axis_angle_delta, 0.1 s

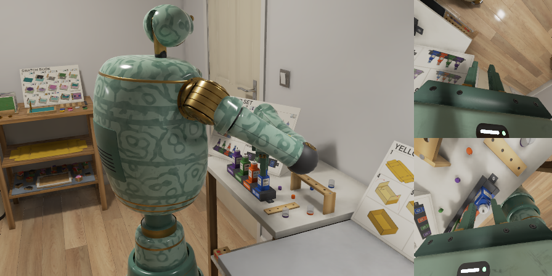R 378 -135 106, 0 2 -100, -81 -58 -1, 35. L 420 379 177, 0 -1 -100, -14 99 -1, 24. Base. Camera -541 -1064 691, 55 77 -33, 81 -59 -3

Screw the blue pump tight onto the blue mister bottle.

right position: -0.1 0.0 -0.1; rotation: 0.00 -0.01 1.00 27.4
left position: 0.0 0.0 0.0
base: 0.0 0.0 0.0
